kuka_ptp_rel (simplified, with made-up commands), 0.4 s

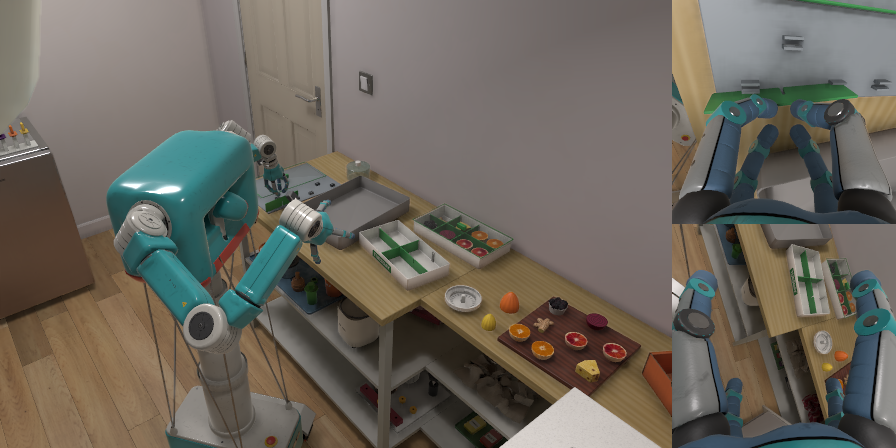R joints 58 44 -22 106 104 -85 67, 425 -95 410, -4 77 -64, 100 3 -4, 126, tips 0 -73 123, 72 0 123, 0 72 123, -72 0 123. L joints -46 16 57 122 -133 92 56, 0 619 79, 11 17 -98, -20 97 15, 20, tips 0 17 123, 17 0 123, 0 -16 123, -17 0 123. Torso joints 525. Base. Camera 804 -1185 1172, -25 80 -54, 96 28 -3

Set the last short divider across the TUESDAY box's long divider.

L: PTP_REL {A1 1.90, A2 -0.75, A3 -2.85, A4 -4.77, A5 -3.13, A6 -4.15, A7 -1.95}
L: GRIP(19.6)
